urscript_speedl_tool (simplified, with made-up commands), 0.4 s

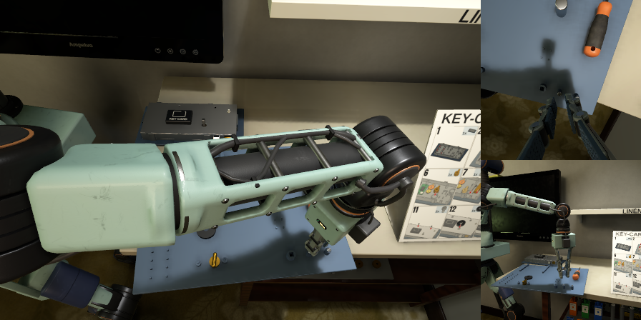R 168 527 192, 1 100 0, 80 -1 60, 18. Base. Camera 613, 2 81 59, 100 -3 0

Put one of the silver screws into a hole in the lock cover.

speedl(in_tool([0.006, -0.005, 0.039, 0.02, 0.01, 0.00]), a=5)
rq_move(221)
set_base([0.000, 0.000, 0.000])
